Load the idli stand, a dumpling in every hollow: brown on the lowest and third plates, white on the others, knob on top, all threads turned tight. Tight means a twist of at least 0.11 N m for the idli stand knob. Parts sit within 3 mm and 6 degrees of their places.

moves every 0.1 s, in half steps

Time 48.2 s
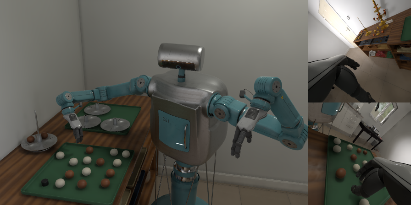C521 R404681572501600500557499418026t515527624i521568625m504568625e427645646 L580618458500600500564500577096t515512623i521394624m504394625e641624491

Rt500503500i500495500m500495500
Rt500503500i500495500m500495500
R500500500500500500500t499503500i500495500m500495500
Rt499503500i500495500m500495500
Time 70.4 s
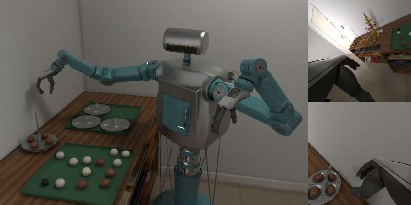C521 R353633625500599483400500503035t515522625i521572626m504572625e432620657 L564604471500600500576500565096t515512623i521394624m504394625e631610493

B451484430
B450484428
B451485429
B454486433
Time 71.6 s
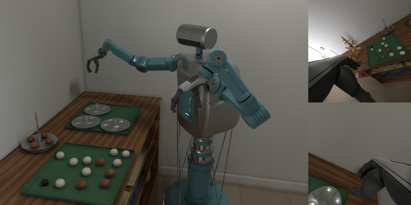C521 R394633727494599484408500538035t515522625i521572626m504572625e483620733 L537604508500600500594500534096t515512623i521394624m504394625e606610506

hold
hold
hold
R500502500
R502512498496498501500
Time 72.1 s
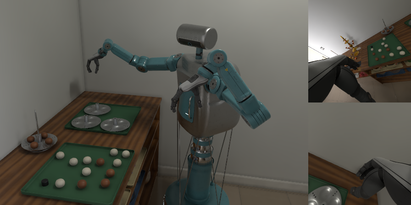C521 R394634727494598484408500538035t515522625i521572626m504572625e484620733 L537604508500600500594500534096t515512623i521394624m504394625e606610506

R507528497491496504500
R511556494484492507500
R515580489477490509500
R517596487471488510500
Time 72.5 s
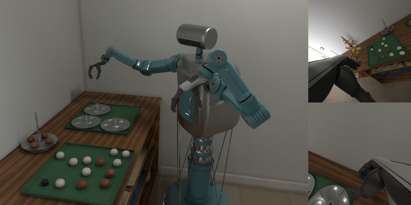C521 R396647725490595471405500532035t515522625i521572626m504572625e490628738 L537604508500600500594500534096t515512623i521394624m504394625e606610507

R519602486467486509500
R521604488467486509500
R521606488468486507500
R519602488470488506500
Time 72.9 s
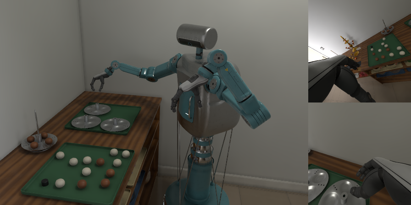C521 R400665722488586451403500524035t515522625i521572626m504572625e500641741 L537604508500600500594500534096t515512623i521394624m504394625e606610507

R517592489472488506500
R512568492478492505500
R508544493487494503500
R503520497
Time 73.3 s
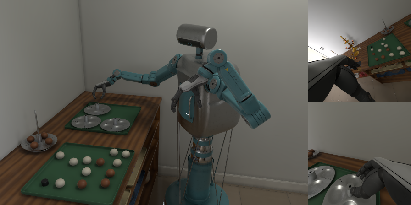C521 R403680719489577437401500517035t515522625i521572626m504572625e504649738 L537604508500600500594500534096t515512623i521394624m504394625e606610507

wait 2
R500500500
hold
R500506498
R499516494
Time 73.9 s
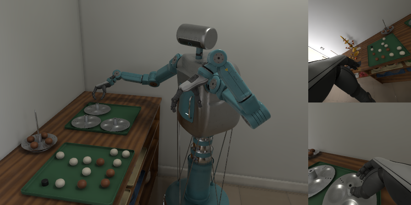C521 R403681719489577437401500517035t515522625i521572626m504572625e503649737 L537604508500600500594500534096t515512623i521394624m504394625e606610507

R497534485
R495550474498500500500
R496552471t500506500i500493499m500495500
R497538477500500500500
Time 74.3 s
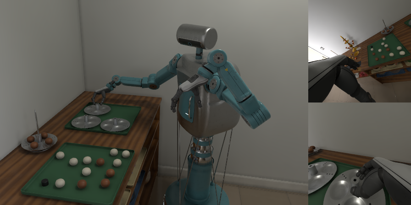C521 R402691714489576436401500517030t515524625i521568625m504570625e503652733 L537604508500600500594500534096t515512623i521394624m504394625e606610507

R497522485t500506500i500494500
Rt500505500i500496500m500495500
Rt500505500i500501500
Rt500500499m500495500
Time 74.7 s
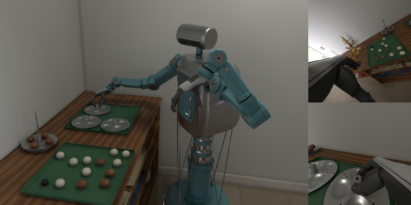C521 R402693713489577437401500517021t515529625i521565626m504565625e502653731 L537604508500600500594500534096t515512623i521394624m504394625e606610507

Rt500504499i500496499m500499500
Rt501512496i500490498m500497498
Rt501517495i500488497m500496498
Rt501514496i500491498
Rt501515495i499490497
Rt502515496m500495498
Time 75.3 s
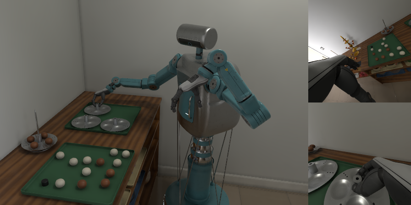C521 R402693713489577437401500517018t515530624i522563625m504564625e502653732 L537604508500600500594500534096t515512623i521394624m504394625e606610507

R500492500
R500478502
R500452500500502500500
R501424496500504500500
